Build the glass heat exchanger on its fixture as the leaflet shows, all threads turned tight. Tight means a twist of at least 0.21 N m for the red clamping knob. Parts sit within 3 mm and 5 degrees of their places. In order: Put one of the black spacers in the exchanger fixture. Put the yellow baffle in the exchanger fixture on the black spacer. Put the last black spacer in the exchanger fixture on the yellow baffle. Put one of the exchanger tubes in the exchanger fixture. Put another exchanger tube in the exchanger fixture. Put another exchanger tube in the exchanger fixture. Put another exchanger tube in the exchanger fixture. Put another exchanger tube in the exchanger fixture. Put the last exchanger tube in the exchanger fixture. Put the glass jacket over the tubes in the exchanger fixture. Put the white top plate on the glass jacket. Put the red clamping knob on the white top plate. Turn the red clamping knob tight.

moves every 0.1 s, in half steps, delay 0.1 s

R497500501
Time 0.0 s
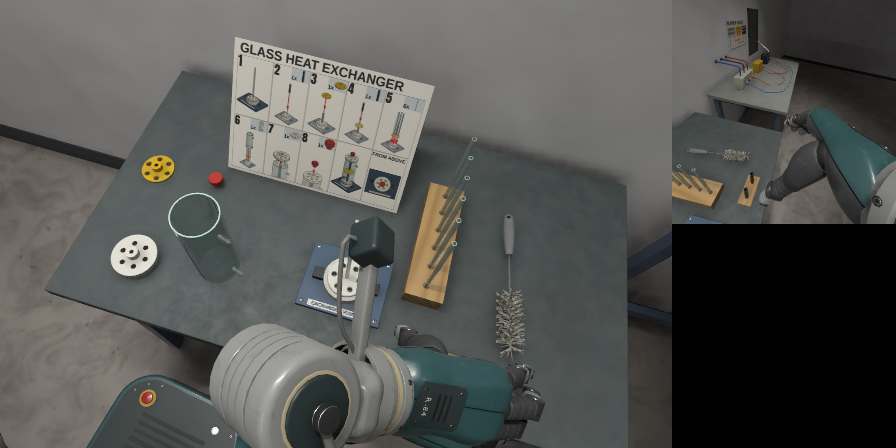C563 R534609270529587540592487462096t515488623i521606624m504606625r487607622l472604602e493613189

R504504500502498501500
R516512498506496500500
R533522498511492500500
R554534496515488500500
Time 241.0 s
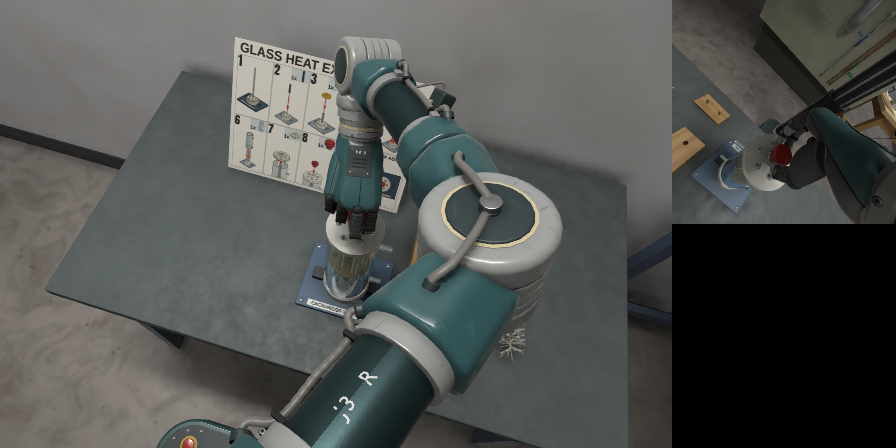C563 R515651330499600499493499400027t515525624i524564626m506569626r490541566l479539559e529577282

R496500498500518500500t501507498i499496498m500494498r500500498l500500499e498498499
R497500497500536500500t501514496i499493497m500491497r500500497l500500497
R497500497501556498500t502517495i499492497m500491497
R495498496501572498500t502512497i499494498m500493498r500500497l501500497
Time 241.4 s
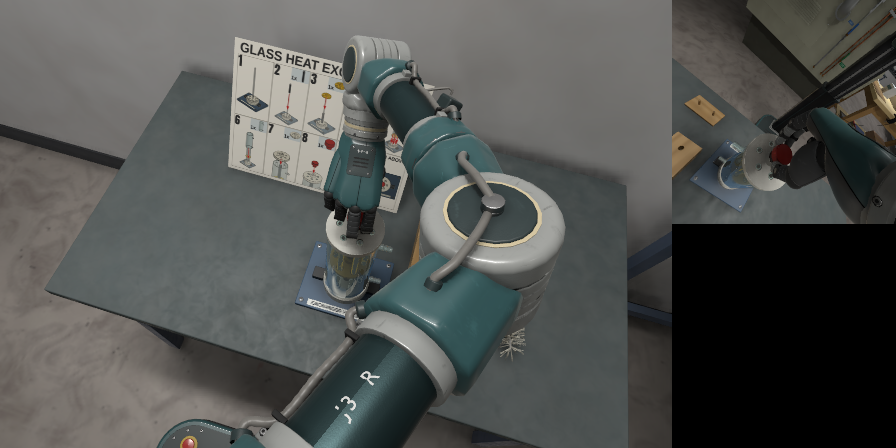C563 R515651330499600499474499404024t515527624i524563625m507568625r490541564l479539558e531577280

R495498496500586500500r500500497e533508466
R497500497502596501500m499493498l501501498
R497498497503600499500r500500497l500501498
R496498498500600500500t501514497i499492498m499491497l500500498e550500430
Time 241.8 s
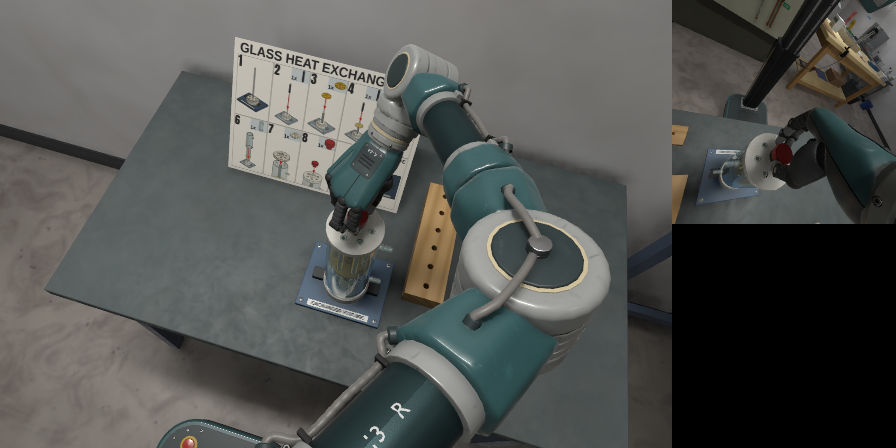C563 R514651330500600499420499440024t516527624i524564625m506568625r490540561l479540555e541579269

R496500498500600500500t501516496i499491498m500490497r500501497l500500498
R496500500503602499500t501517495i498490497l500501498
R496498498503602499500r500501498e543486416
R496498500503598499500r500501498l500501499
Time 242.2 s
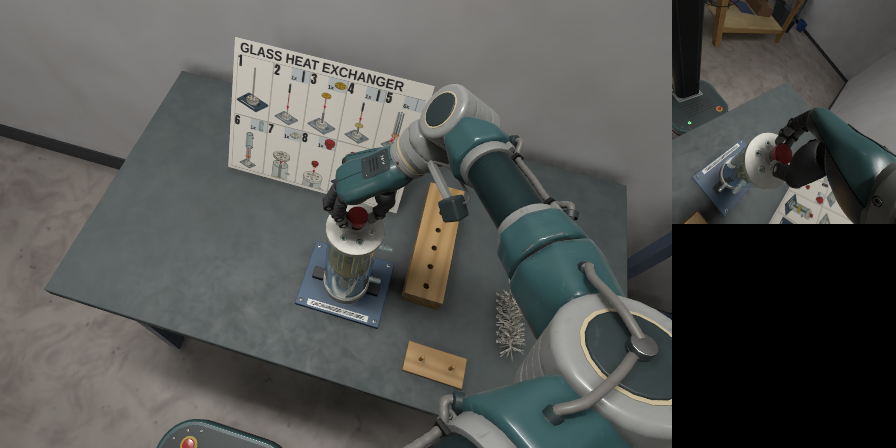C563 R514651330500600499401500513024t516527624i524564625m507568625r490541558l478541552e551577252

R497500501503588499500l500501499
R497498501503578499500e517468459
R497498501501568498500
R499498502501558498500
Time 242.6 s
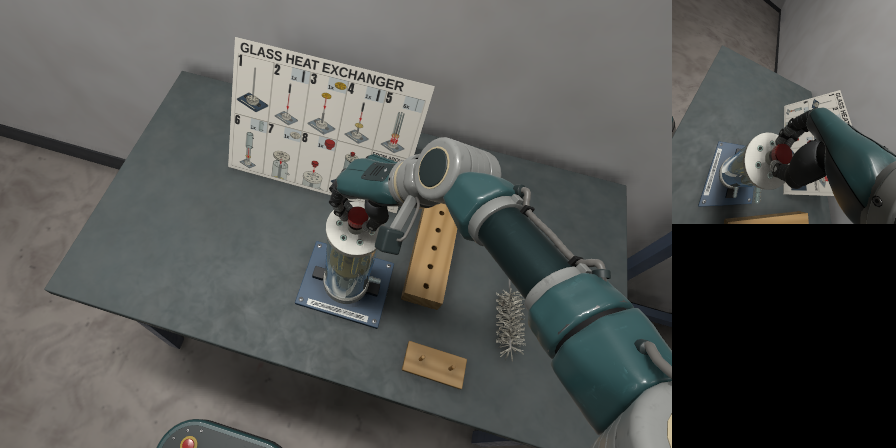C563 R513651330500600499428500569024t516527624i523564625m507568625r490542556l478542551e555571243

R500498500500552500500
R498498499500550500500e499470497
R498498499501550498500
R498498499501550498500
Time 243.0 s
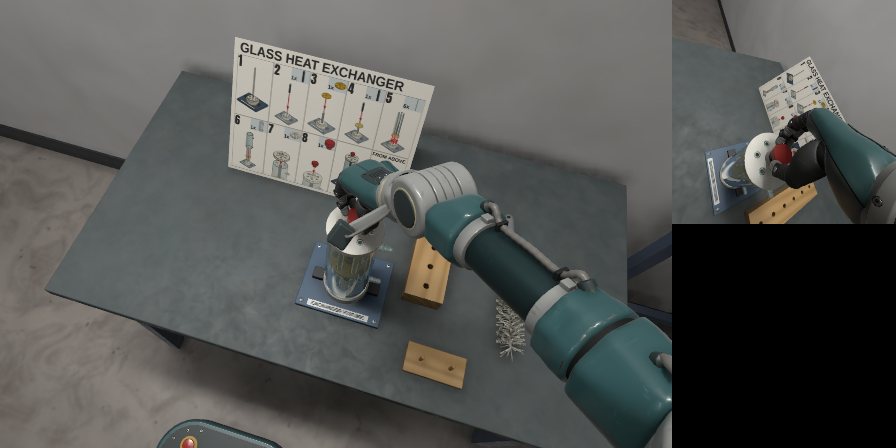C563 R513651330499600499460500592024t516527624i523563625m506567625r490542556l478542551e555565242

R498498499501552498500t499515496i499492498m499492497r500501500
R498498499501552498500t499511497i499494498m500494497
R500498500498562499500t499512497m500493498e497514512
R500498500498580499500i499493498
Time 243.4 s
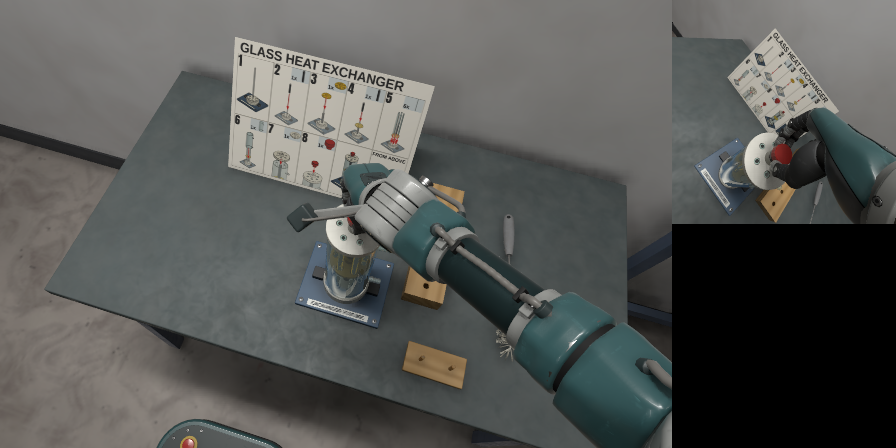C563 R513651330499600499498501600024t516527624i524564625m506568625r490543556l478542551e555569242

R499498502501594498500t500515496i499491498m499491497
R502498501501600498500t500517495i498491497m499490496e476518564
R502498501500602500500
R502498501498602499500t500515496i498493498m500492497
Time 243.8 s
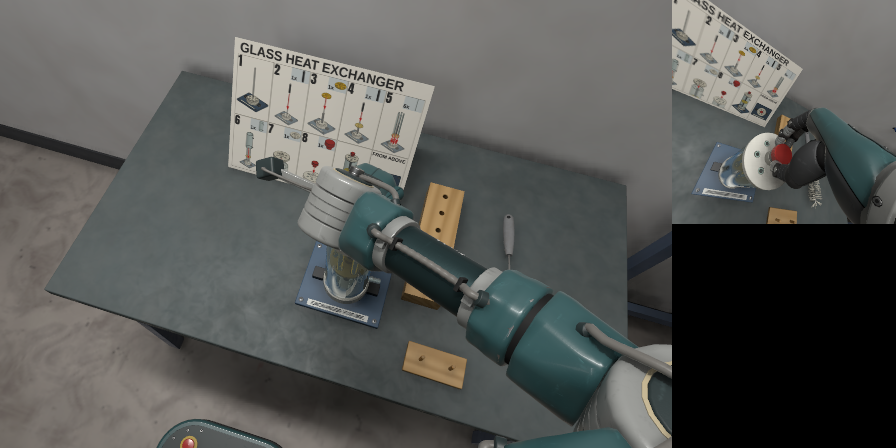C563 R513651331499600500563501578024t516526624i524563625m506567625r490543556l478542551e550574255

R501498498499602497500t500517495e456524575
R502498496499602497500t500518495i499492498
R502498496498596499500t500516496i499493498m500493498e457522558
R502498496498584499500t500517495i499492497m500492497
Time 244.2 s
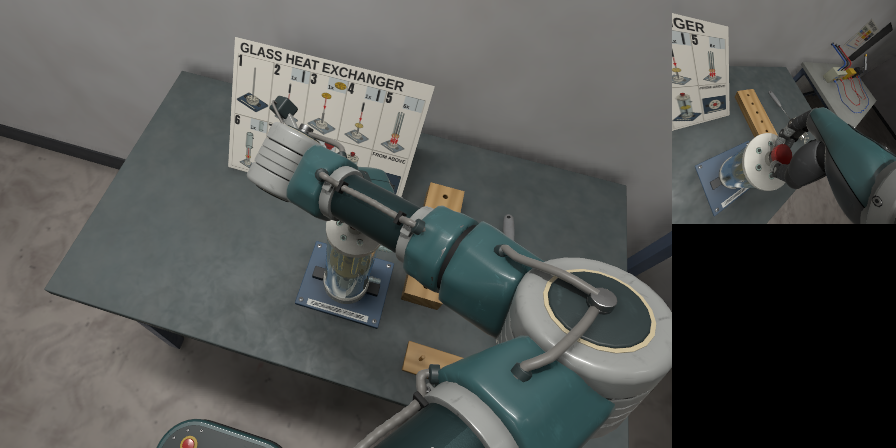C563 R514651331499600500599501512024t515526624i523563625m506567625r490543556l478542551e540579269

R500498496498568499500t500510498i499496499m500495499
R500498496498552499500t500501500i499500500m500499500
R497498497498534499500t500499500i500501500m500501500
R497498497t500499500i500502500m500502500
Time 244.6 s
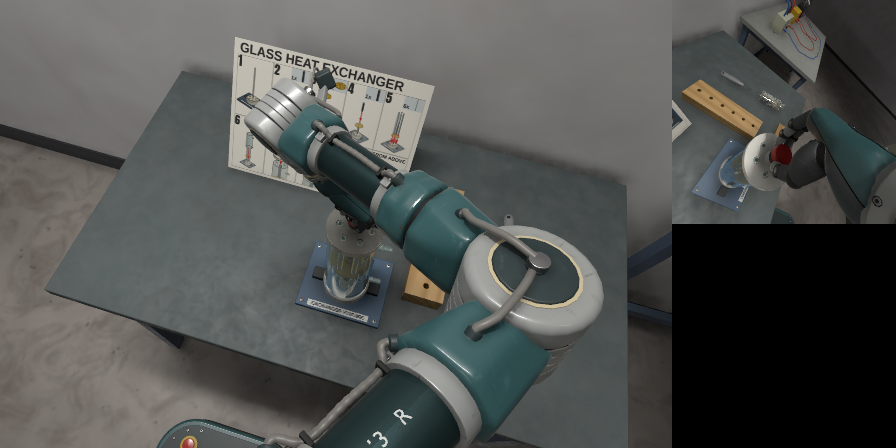C563 R514651331499600499594501466026t515525624i523563625m507568626r490543556l478542551e535583274

Rt500499500i500502500m500502500
R497498497501500498500t500498500i500503500m500503500
Rt500492500i500511500m500507500r500498502l500499501
R496500500500500500500t500492500r500499504l501498505
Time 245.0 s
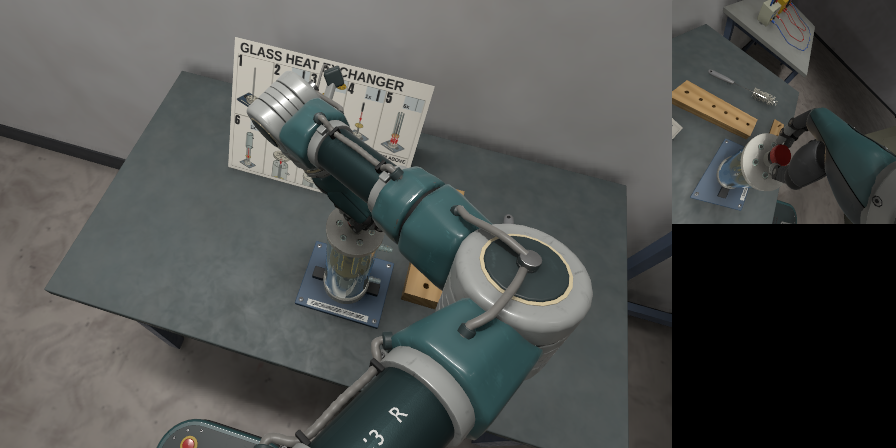C563 R514651331500600499593500462032t515522624i523567625m507571626r490543556l478542551e535583275

Rt500495500l500499503
Rt500499500r500499506l501499505
R498498499500492500500t500501500l500499504
R498498499500478500500r500499505e509486493
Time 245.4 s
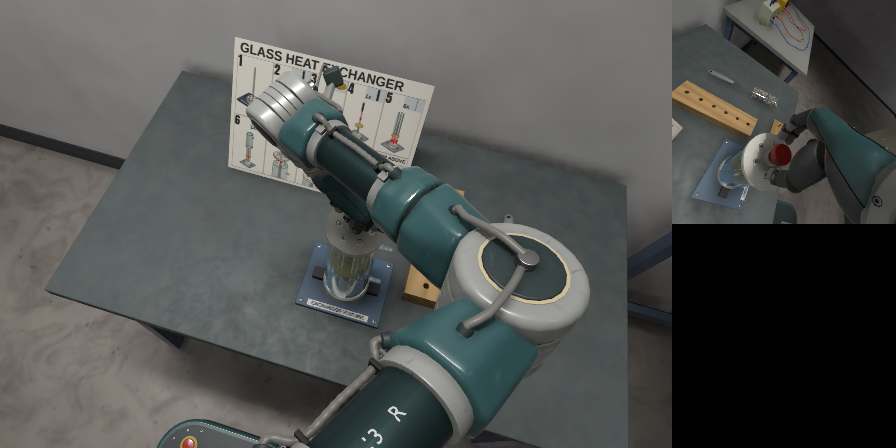C563 R514651331499600499593500463045t515516624i524576625m507576626r490541562l479540556e535583275

R497498497502460501500t500501500r500500502
R497498497502442501500r500500502l501500501
R496498498500426500500l501500501
R494498498500412500500e539474453
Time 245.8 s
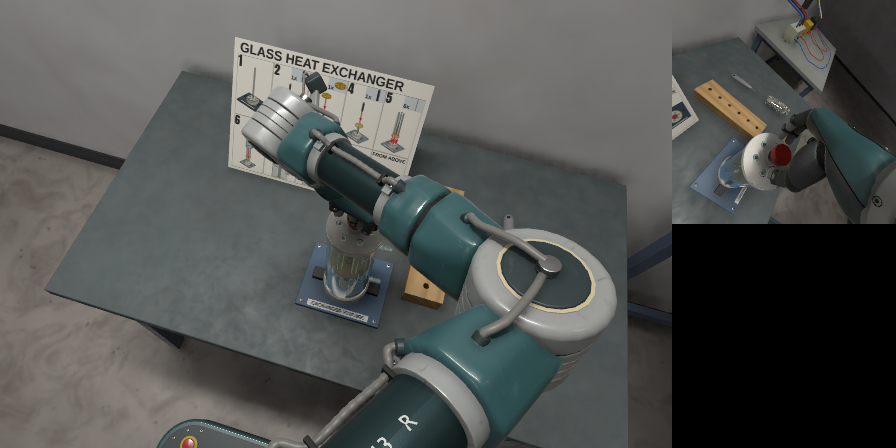C563 R514651331499600499600501498044t515517624i524576625m507576626r490540566l479539559e540580269

R494498498502402501500
R494498498502400501500e543476431
R495498496500400500500
R495498496500400500500e539476421
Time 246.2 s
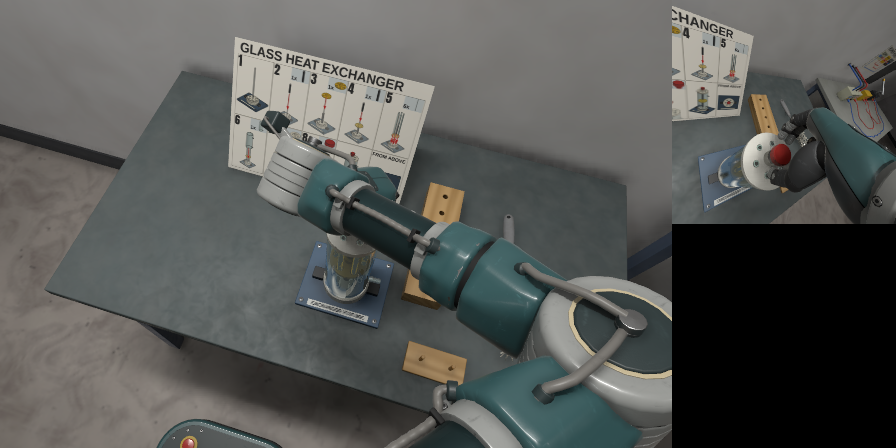C563 R513651331499600499576501565044t515517624i523576625m507576626r490540566l479539559e550574255

R495498496502400501500
R495498496501402503500
R497500497501410503500e515470458
R498498499502428501500
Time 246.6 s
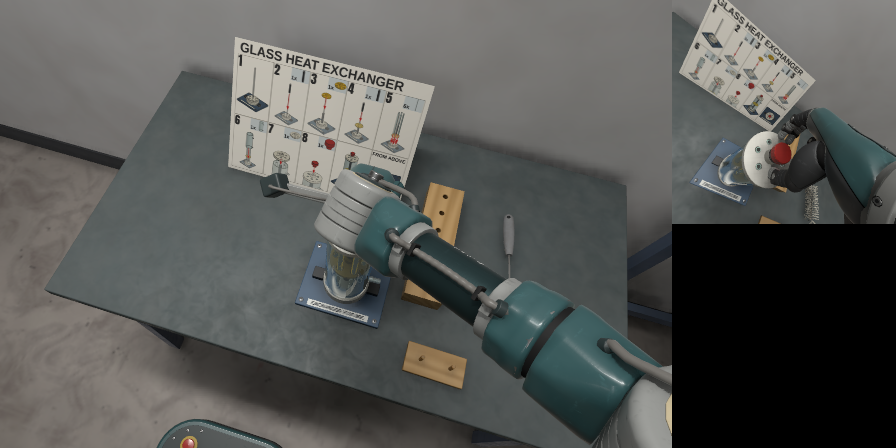C563 R513651330500600498512502599044t515517624i523576625m507576626r490540566l479539559e555569243

R498498499501444503500
R498500499501450503500e496470505
R501498498502450501500
R501496498500452500500e498492506
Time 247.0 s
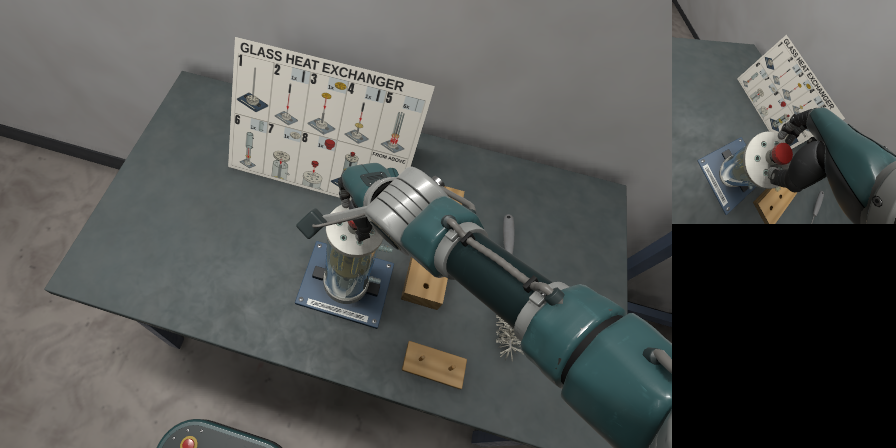C563 R513651330499600499468501595044t515517624i523576625m507576626r490540566l479539559e554562243

R498498499500456500500
R497500497500456500500
R497500497500452500500
R497500497500440500500
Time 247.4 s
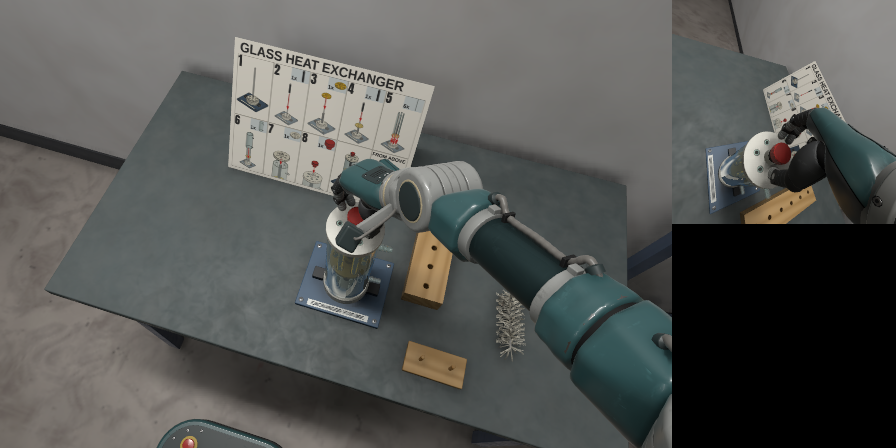C563 R514651330500600499439501579044t515517624i523576625m507576626r490540566l479539559e555567244

R497498497500424500500e491566516
R497498497500412500500
R500502496499406502500e473530560
R499498502502400501500
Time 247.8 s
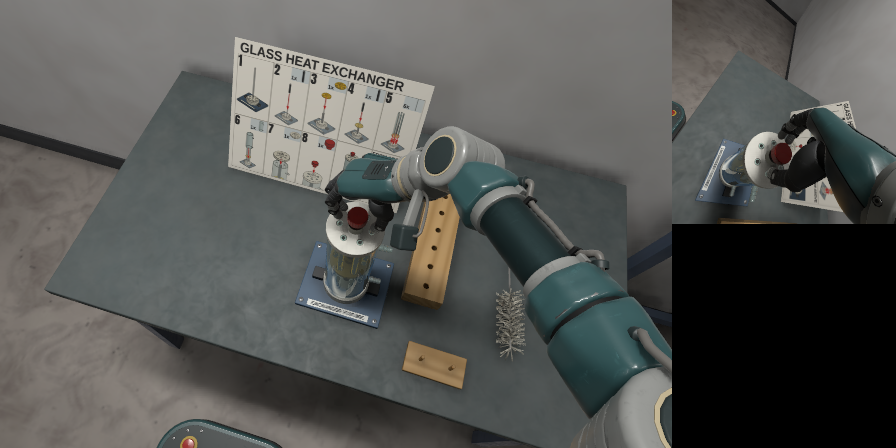C563 R514651329500600499405500532044t515517624i523576625m507576626r490540566l479539559e551577252

R499496502500398500500
R498498499500398500500e448506585
R500498500501398498500
R500496500499398497500
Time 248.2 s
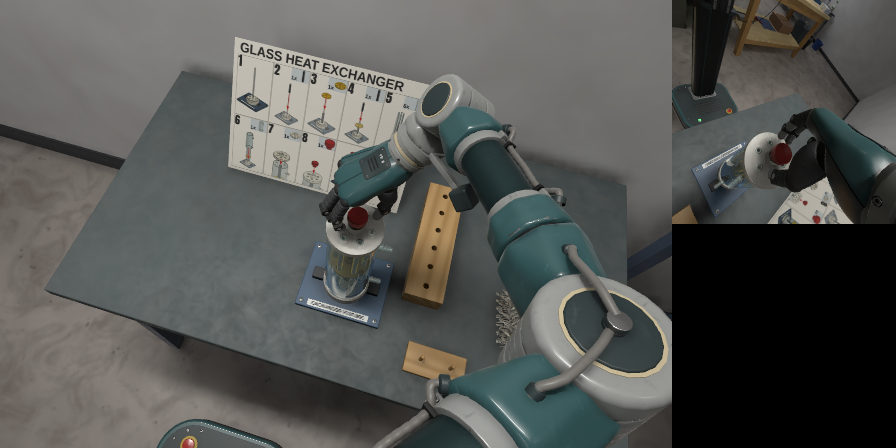C563 R514651330498600500409498458044t515517624i523576625m507576626r490540566l479539559e541579269

R500498500499400497500e444494570
R499498502502406496500t500505500i500495500m500494500
R501496503502416496500
R502496501499430497500t500505500i500495500m500494500
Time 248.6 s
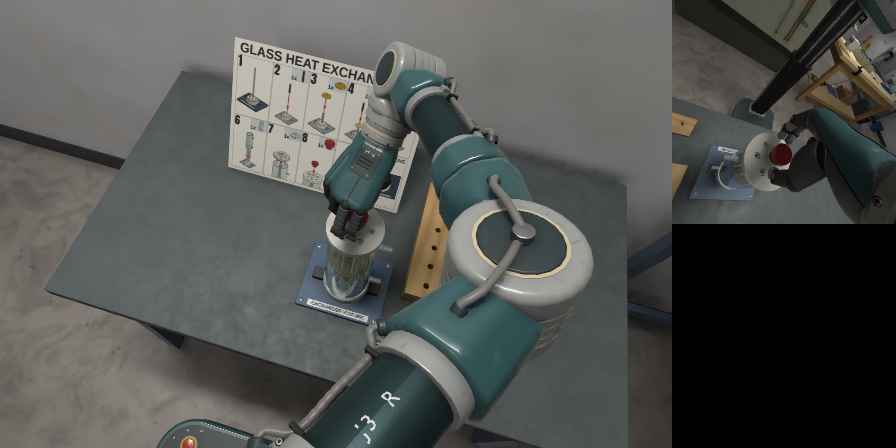C563 R514651330498600500460499408039t515519624i524574625m507573626r490540566l479539559e532578280

R500496500499448497500t500504500i500495500m500494500
R498498499501468498500t500504500i500495500m500494500
R498498499501486498500t500504500i500495500m500497500e493492508
Rt500505500i500495500m500500499
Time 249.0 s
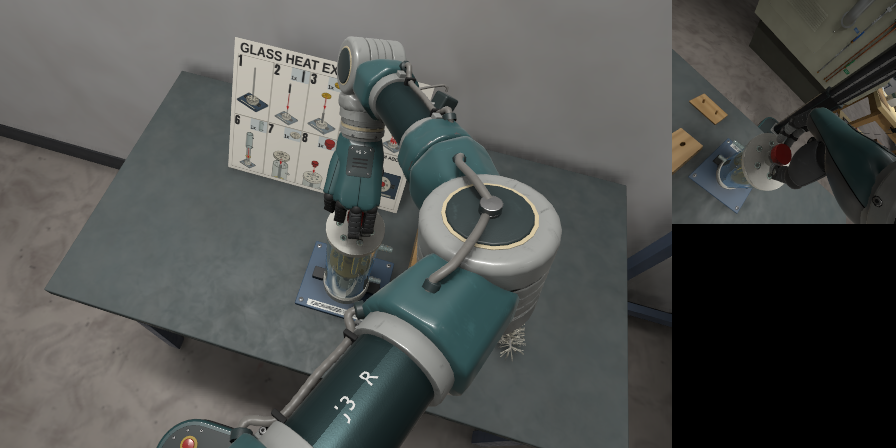C563 R514651330499600499493499400029t515524625i523567625m507567626r490540566l479539559e529577282

Rt499500500i500495500
Rt500502500i500499500m500497499
Rt500509498i499496499m499492498r500500499l500500499
R498500499501502498500t501517496i499493498m499490497r500500497l500500497
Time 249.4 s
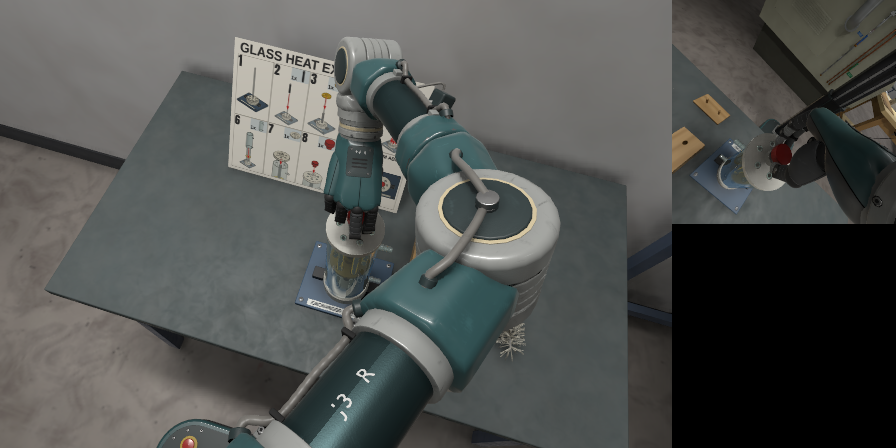C563 R514651330499600499493499400026t515525625i524565626m506568626r490540566l479539559e529576282

R496500498501516498500t502525492i498489496m499486495
R497498497500532500500t503529489i498486495m500484493r500500497
R497498497500552500500t503527490i498488495m500484494r500500497l501501498
R497498497500568500500t503525491i499489496m500485494l501501498
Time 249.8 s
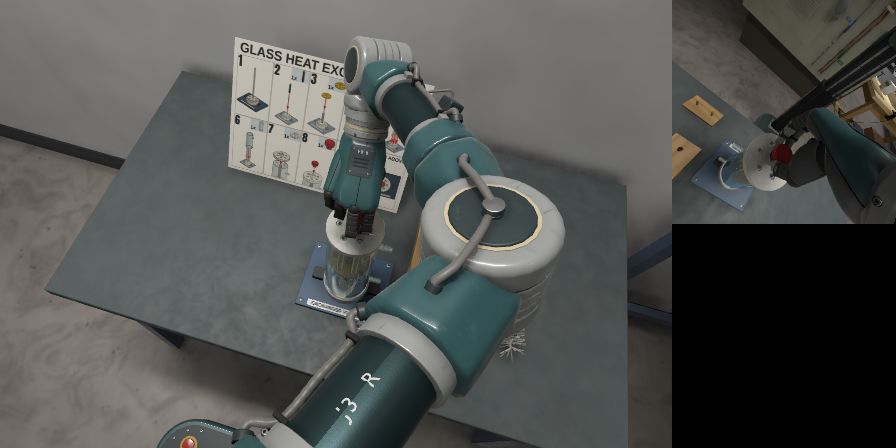C563 R515651330500600499470499405023t515528624i523564625m506567625r490540562l479540556e531578281

R495498496503584499500r500500497l500501498e532506470
R495498496501596498500t503527490i498488496m499484494r500500497l500500498
R497498497500600500500t503530488i497486495m499482493l500500498
R497498497502602501500t503534486i497484495m499481492r499501497l500501498e554502427
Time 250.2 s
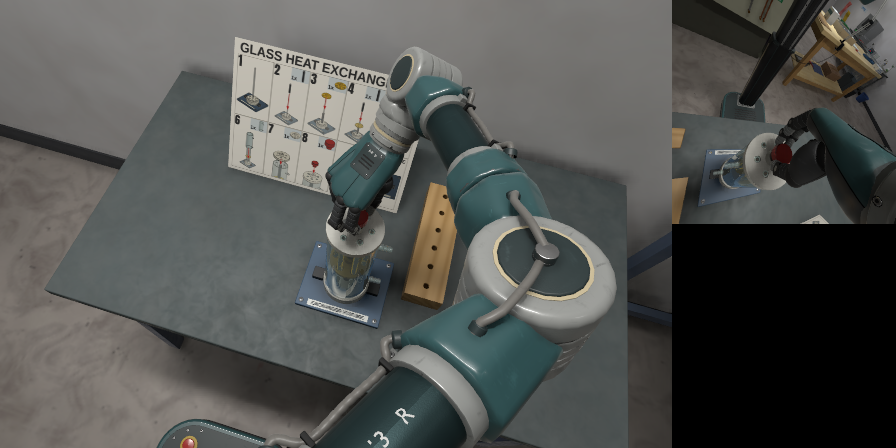C563 R514651330500600499416499445023t516528624i524564625m506567625r491540559l479540553e540579270

R494498498503602499500t504535485i497483494m499480491l500501498
R494498498501602498500e548490418
R496498500501602498500r500501499l500501499
R496498500503600499500e536480422
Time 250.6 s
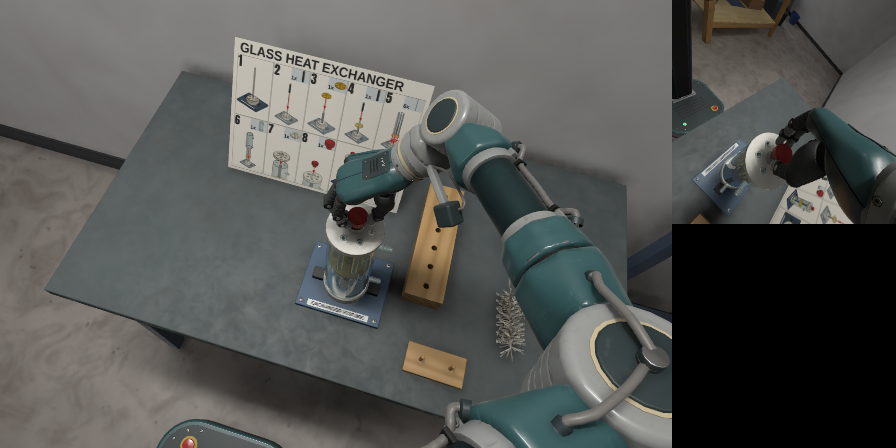C563 R514651330500600498402500519022t516528624i523564625m505567625r490541557l478541551e550577253

R497498501503592499500
R497498501503584499500t502535485r500502499e518468456
R497498501503574499500
R499498502501562498500
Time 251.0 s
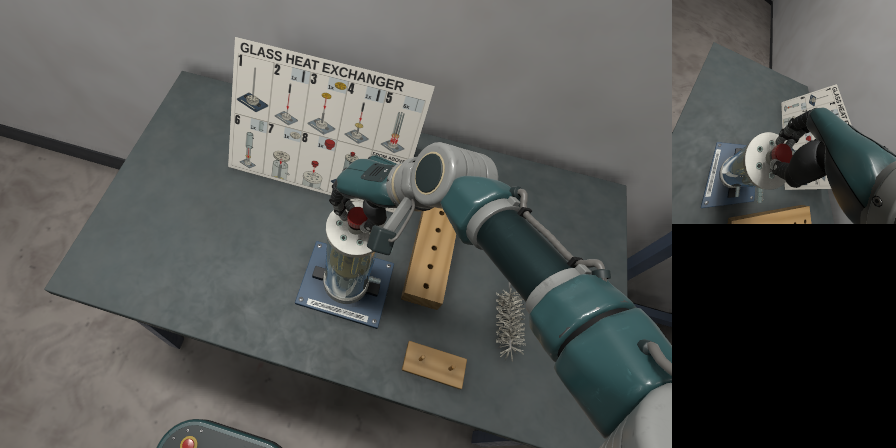C563 R513651330499600499433500574022t517528624i523564625m505567625r490543556l478542551e555571243

R499498502501554498500
R498498499501552498500
R498498499501554498500
R500498500501558498500
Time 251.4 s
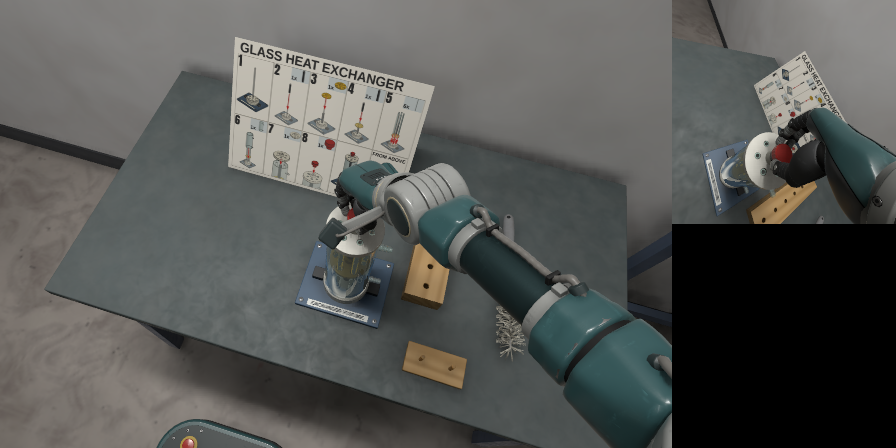C563 R513651330499600499467501594022t516528624i523564625m505567625r490543556l478542551e555567241

R500498500501562498500t500528489i498487495m501484494
R502496501501568498500t500529489i498486495e499558491
R502496501500582500500t501533486i498484494m500482492
R502496501500594500500t502529489i498487496m500484494
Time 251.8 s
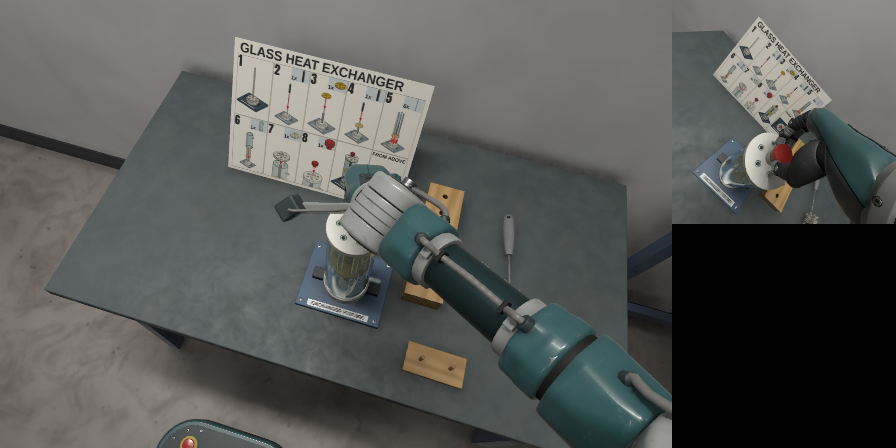C563 R513651330498600499518501598023t514528624i524563625m506567626r490543556l478542551e555577241

R504496502499600497500
R504496502499600497500t504532487i498486495m499482493
R504496500499590497500t506536485i498484494m498480492e467516571
R503496497499576497500i498486494m498480491
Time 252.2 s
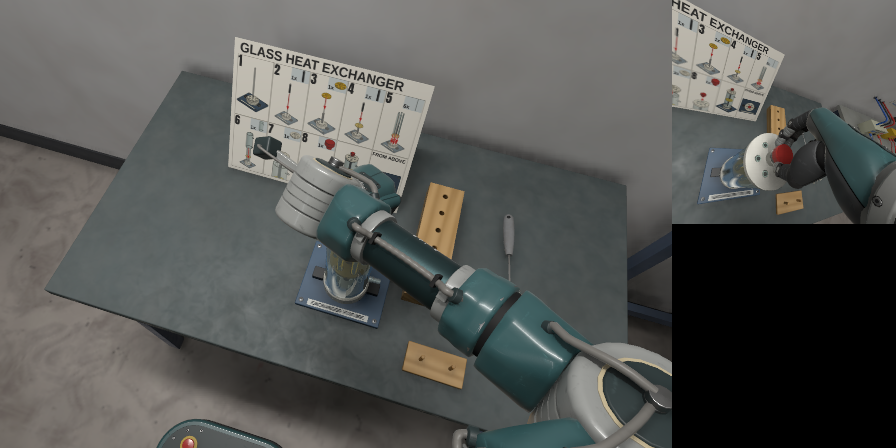C563 R513652331499600500578501563022t510527624i524561625m507567626r490543556l478542551e549583255

R504496495499560497500t510536485
R504496495496544498500t512536485
R503496493496524498500
Rt514537484i497488495m498479491
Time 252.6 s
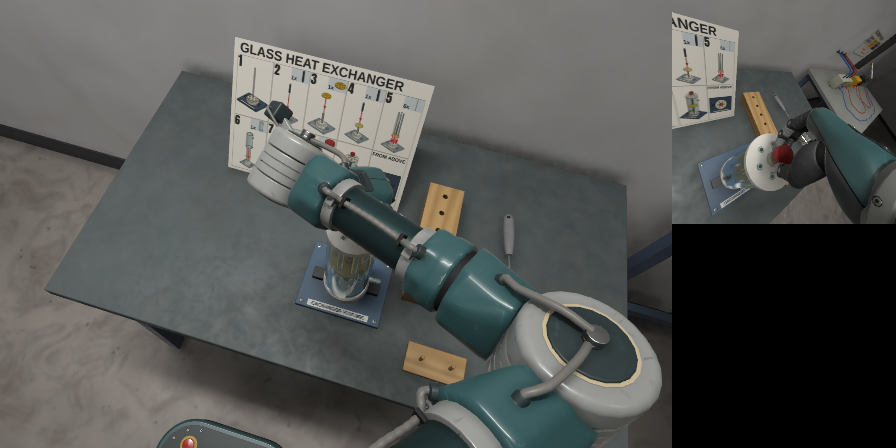C563 R513652332499600500594500535021t508527624i524560624m507568626r490543556l478542551e544586261

hold
Rt516537484
Rt512527491i498491497m499485494
Rt503508498i499497499m500495498
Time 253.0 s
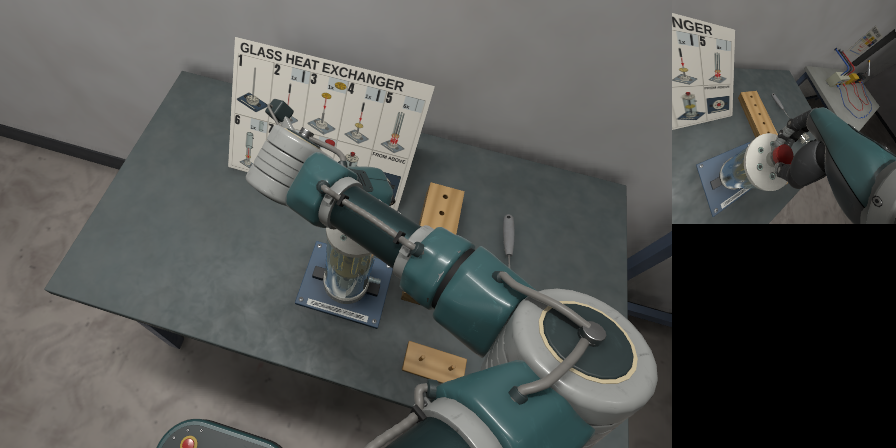C563 R513652332500600500594500535022t509527624i524560624m506568626r490543556l478542551e545586261

Rt499500500i500501500m500501500
Rt499499500m500501500
Rt499499500i500501500m500502500
Rt499500499i500501499m500503500
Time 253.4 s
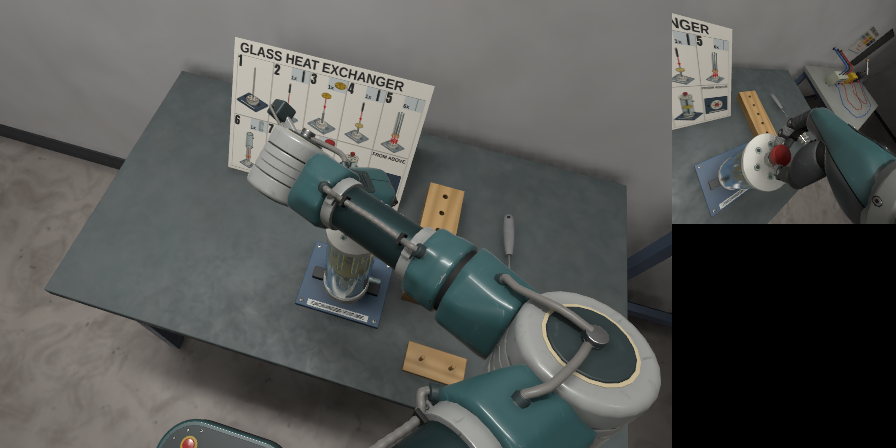C563 R514651331500600500594500534028t509523624i525563625m507569626r490543556l478542551e545585261

Rt501496499i499506500m500506500r500499502l500499501
Rt504491499i500514500m500510499r500498504l500498503
Rt506489500i499516501m500509500r500497505l501498506
Rt505494501i499510501m500505500r500499506l500499504
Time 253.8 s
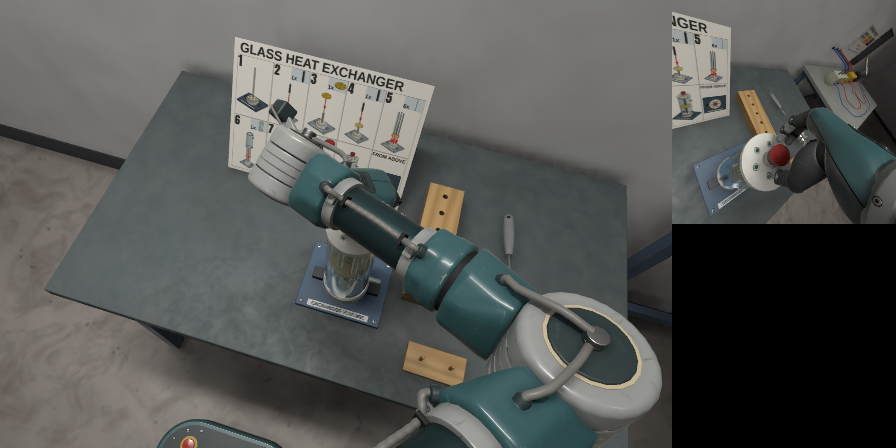C563 R514651331500600500594500534050t513514624i525578625m507579625r490541560l478540555e544585262

hold
R496498498t501501501r500501503l500500502
R496496498r500500502
R496486498r500500502
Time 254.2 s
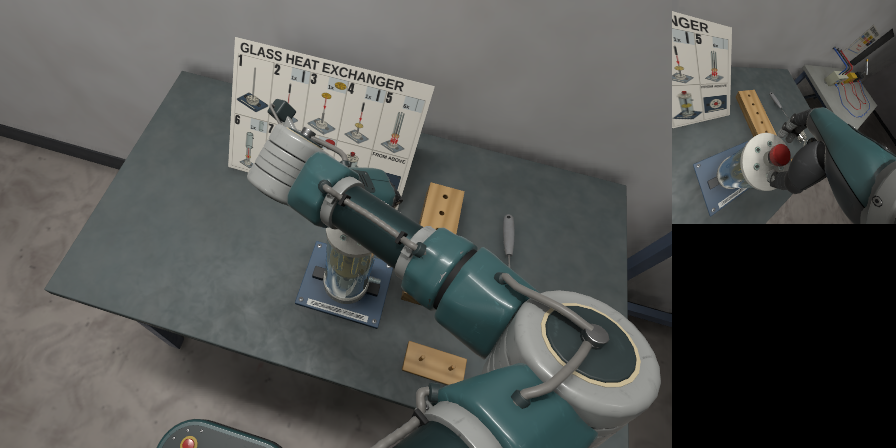C563 R514651331500600499594500534051t515514625i524580626m507580626r490541564l478540558e544585262

R496472498l500500501
R497456497502498501500r500499501
R497450492503494503500l501500501
R494458483505486504500e520474472
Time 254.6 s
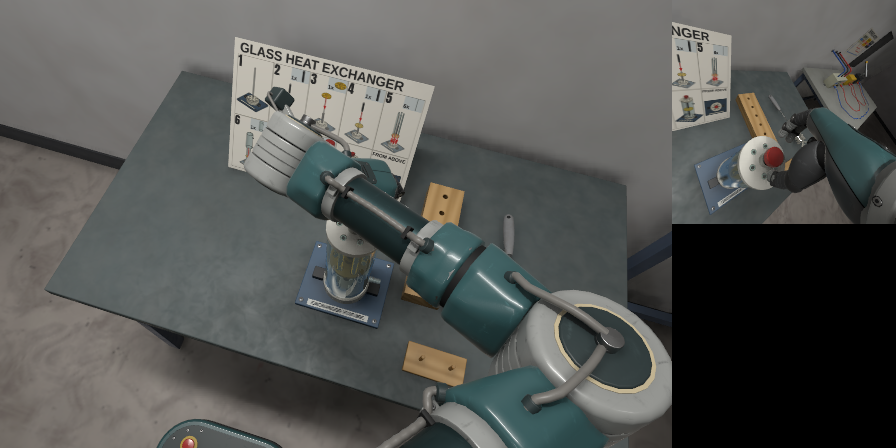C563 R513643330499600501593501536051t515514625i524580626m507580626r490540566l478540559e546582260

R491470475509480506500
R489476469510476508500l500499501
R486480466511472511500
R486480466513470512500
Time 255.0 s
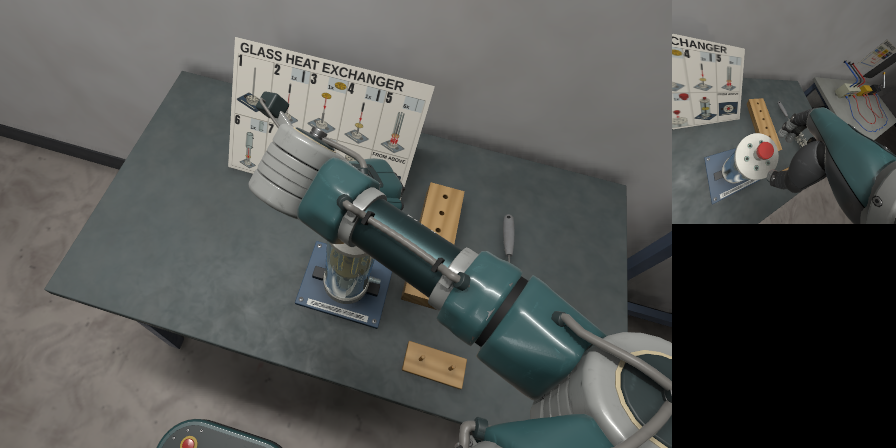C563 R511637325492599507585503552051t515514625i524580626m507580626r490540566l479539560e552578249

R486480464513470510500
R486480464513470510500
R486480464513470510500
R486480466511470509500
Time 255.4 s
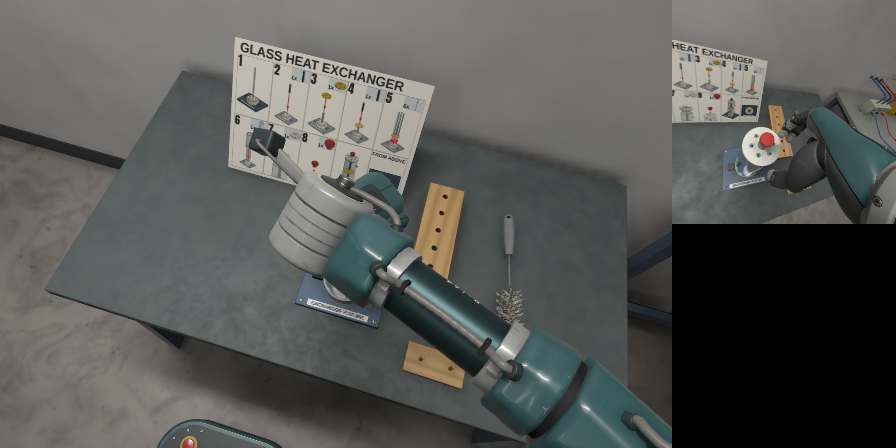C563 R509633317482597514571503571051t515514625i524580626m507580626r490540566l479539560e557576233

R486480466511470511500
R486482471511474511500
R488486476510480508500
R492490482507486505500
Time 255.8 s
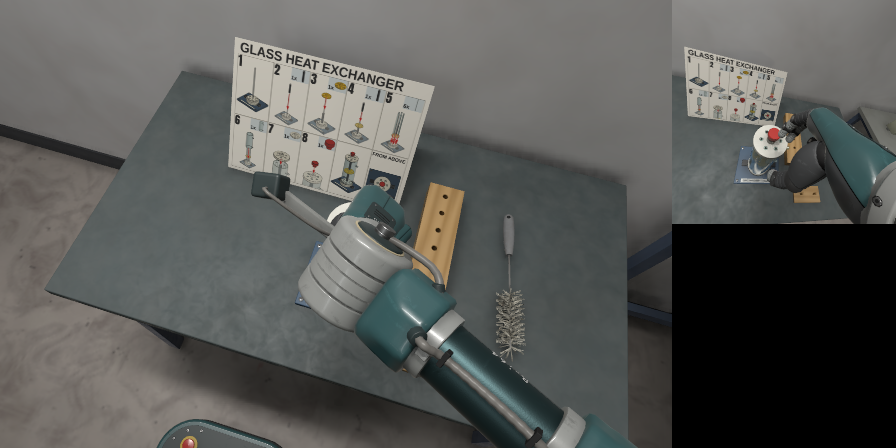C563 R506629311472595517556502583051t515514625i524580626m507580626r490540566l479539560e558573218

R494492489503490503500
hold
R496498498502498501500
hold
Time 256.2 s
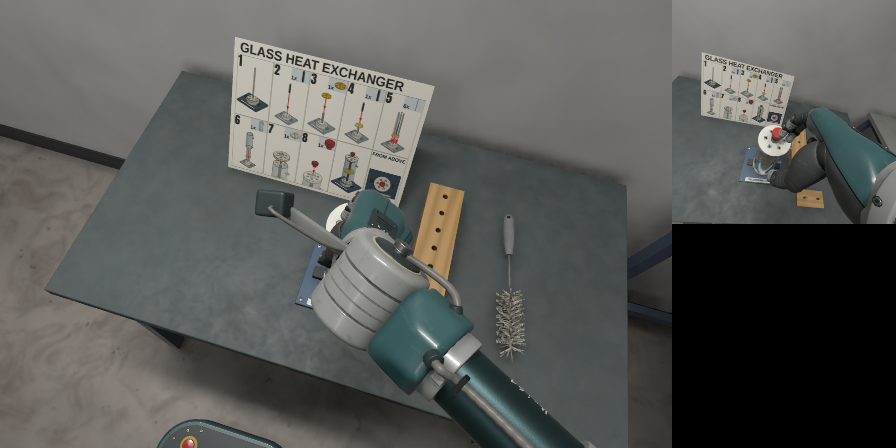C563 R506628310470594517552501586051t515514625i524580626m507580626r490540566l479539560e558572215

hold
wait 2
R496500498
R497502497
hold
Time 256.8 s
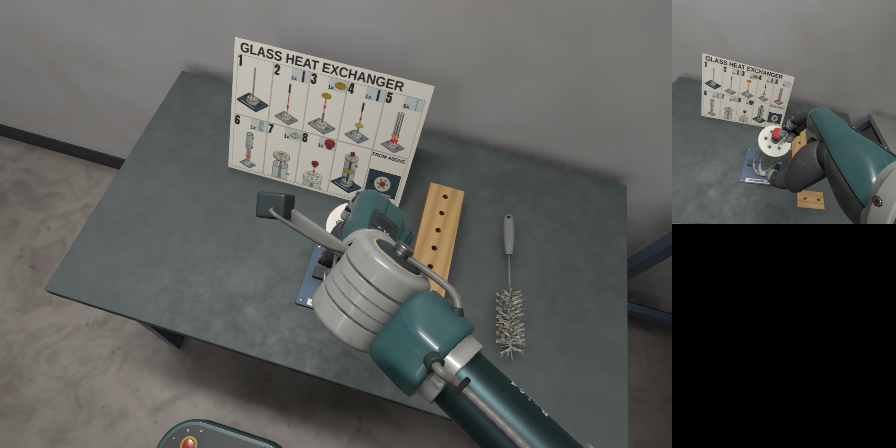C563 R506629310470594517552501586051t515514625i524580626m507580626r490540566l479539560e558572215

hold
hold
hold
hold
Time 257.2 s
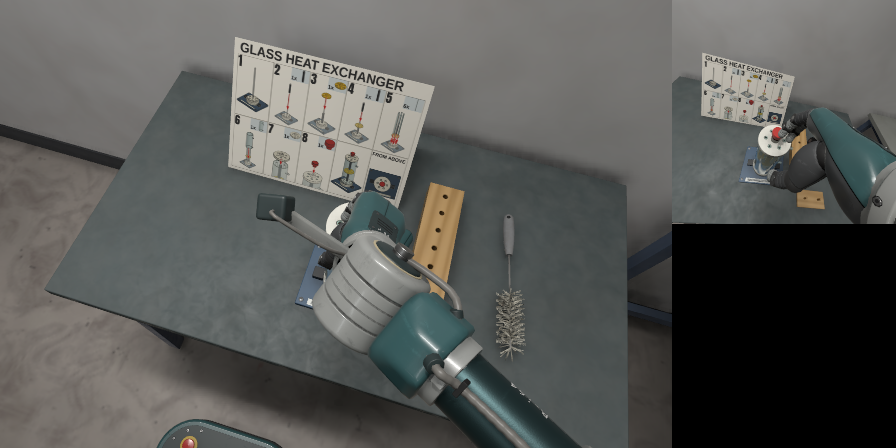C563 R506629310470594517552501586051t515514625i524580626m507580626r490540566l479539560e558572215

hold
hold
hold
hold
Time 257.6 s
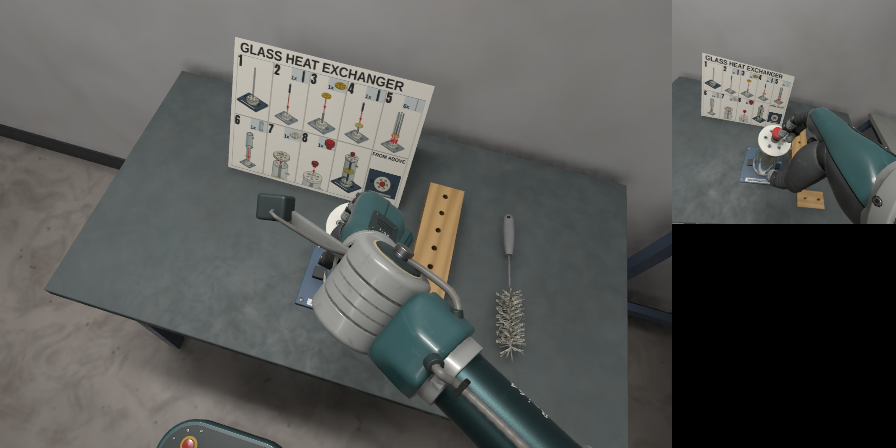C563 R506629310470594517552501586051t515514625i524580626m507580626r490540566l479539560e558572215

done
